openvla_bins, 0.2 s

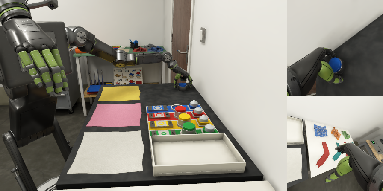R -216 -33 463, 2 92 39, 77 24 -59, 96, tips 15 -12 123, 21 106 124, 4 106 125, -13 107 122, -28 104 102. L 258 -63 1351, 4 92 39, -100 5 -2, 74, tips 15 -2 124, 24 -91 125, 7 -91 125, -9 -40 66, -21 -39 59. Base. Camera 494, -2 -92 -38

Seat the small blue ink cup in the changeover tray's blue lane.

128 128 128 128 128 128 255 128 128 128 128 128 128 128 128 128 128 128 128 128 128 128 128 128 128 128 128 128 183 128 124 128 128 131 128 128 132 128 128 128 128 128 128 128 128 128 128
